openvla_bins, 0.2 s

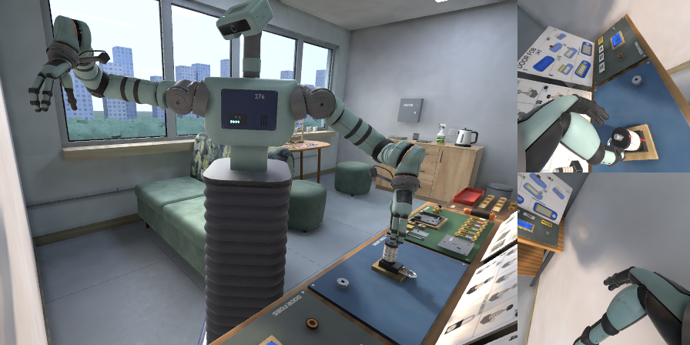R -471 -155 626, -3 97 25, -3 25 -97, 81, tips 13 -10 103, 18 89 104, 3 90 105. L 348 156 680, 1 93 36, 32 -34 88, 45, tips 13 -10 105, 20 -68 105, 6 -68 105. Base. Camera 421, 4 -97 -25

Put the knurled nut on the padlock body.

128 128 128 128 128 128 255 128 128 128 128 128 128 128 128 128 117 116 119 118 85 120 145 128 128 128 128 128 128 128 128 128 128 128 128
